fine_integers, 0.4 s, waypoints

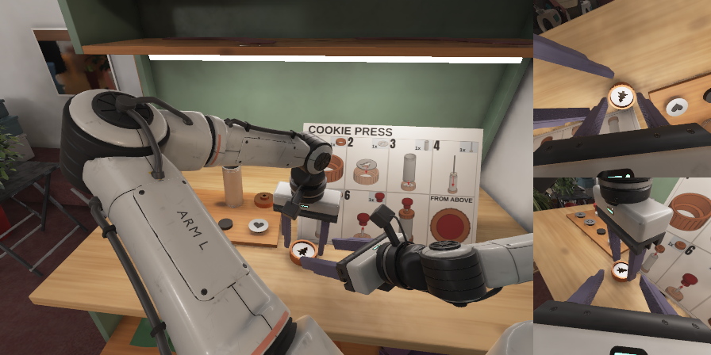R 413 269 62, 52 62 -58, 77 -64 0, 83. L 454 313 35, 14 -1 -99, 4 100 0, 68. Base. Camera -8 272 492, 83 24 -51, 27 -96 -1
41334,26898,6178,-22629,-10604,-11630,8300,45353,31348,3515,659,29964,-39,6778,0,0,0

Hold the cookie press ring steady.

41326,26893,6159,-22630,-10604,-11628,8300,45350,31352,5784,653,29954,-25,6775,-3,-4,-1
